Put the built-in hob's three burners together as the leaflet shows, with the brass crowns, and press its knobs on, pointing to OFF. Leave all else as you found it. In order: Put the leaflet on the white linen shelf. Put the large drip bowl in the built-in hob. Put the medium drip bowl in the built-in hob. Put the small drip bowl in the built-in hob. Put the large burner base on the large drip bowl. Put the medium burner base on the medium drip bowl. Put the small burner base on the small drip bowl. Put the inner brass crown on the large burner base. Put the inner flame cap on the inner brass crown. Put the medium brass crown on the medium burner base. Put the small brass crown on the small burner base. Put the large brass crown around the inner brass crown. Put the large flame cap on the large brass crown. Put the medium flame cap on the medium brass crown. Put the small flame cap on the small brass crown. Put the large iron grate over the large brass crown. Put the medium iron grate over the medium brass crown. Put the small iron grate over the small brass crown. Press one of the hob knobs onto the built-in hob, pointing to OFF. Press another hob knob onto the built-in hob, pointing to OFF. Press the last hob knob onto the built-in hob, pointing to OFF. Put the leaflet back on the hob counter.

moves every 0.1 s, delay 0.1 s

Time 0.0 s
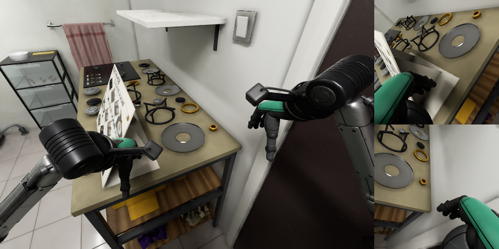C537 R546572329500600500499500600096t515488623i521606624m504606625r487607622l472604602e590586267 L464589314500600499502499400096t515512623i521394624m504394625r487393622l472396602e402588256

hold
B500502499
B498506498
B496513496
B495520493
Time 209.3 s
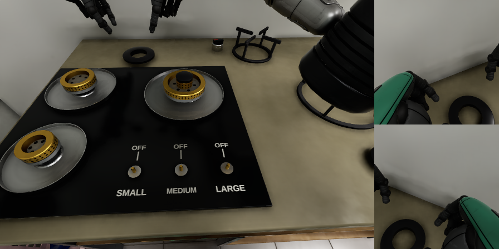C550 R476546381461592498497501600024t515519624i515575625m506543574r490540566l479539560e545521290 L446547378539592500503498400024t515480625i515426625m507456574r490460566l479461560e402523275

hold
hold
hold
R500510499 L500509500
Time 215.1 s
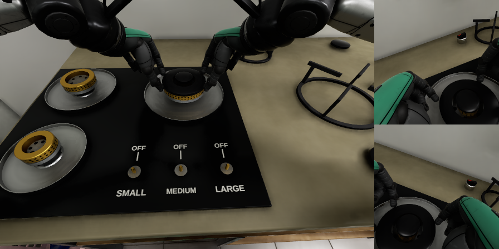C550 R511555332461592499498500600030t514516624i515578625m506543573r490540565l479539559e606528269 L483556330539592499502499400027t515483624i515424625m507456574r490459565l479461559e390525265

R524474499500504497500e509486490 L507473493500507500500t500507500i500492500e503487501
R540481498500507494500t500499500 L521480487500513501500t500512500i500488500
R551488497500509493500 L530488483500516501500t500516500i500484500
R554496497499510492500 L533496481500518501500t500518500i500483500
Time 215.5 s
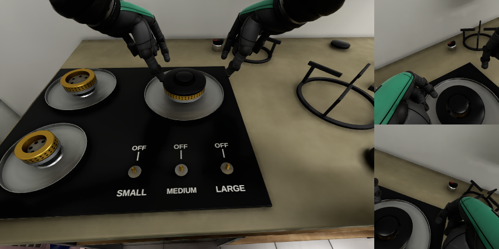C550 R527547332468595503507499600033t515514624i515579625m506544574r490540566l479539559e612524263 L490547325537593493486499401045t515494625i515412626m507456574r490459566l478461559e393521268

R554499498498510491500 L534499481500519501500
R554499498498511491500 L533500481501519501500
R555500498498511491500e514498475 L533500480501518500500e515498512
R555500498498510492500 L533500480500518500500
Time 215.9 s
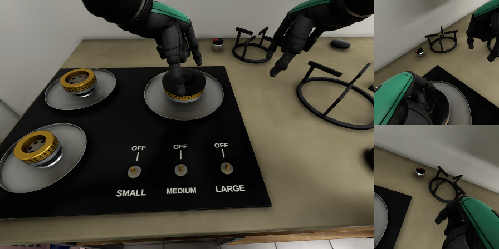C550 R551547331480598505522500597033t515514624i515579625m506544574r490540566l479539559e618524252 L505547316533593484459499409063t515507624i515400625m507456574r490459566l478461559e399521273

R555499498498510492500 L533499481500518501500
R554499498498510492500 L533500481501519501500
R553499499497510492500 L533500481501518500500
R550500499497510492500 L531500482500517500500
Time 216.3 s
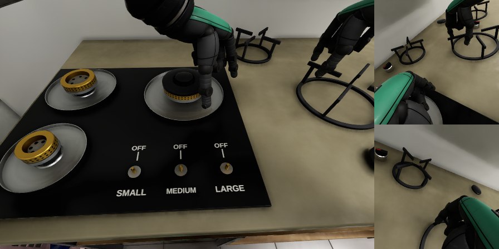C550 R575546330492600503537500593033t515514624i515579625m506544574r490540566l479539559e623525243 L518547308526594476436499423063t515507624i515400626m507456574r490459566l478461559e409522279

R541500498497508493500 L525500486500514500500
R530500498498506495500 L518500489501510500500
R515499500 L509499494
R504499500 L502499498500501500500
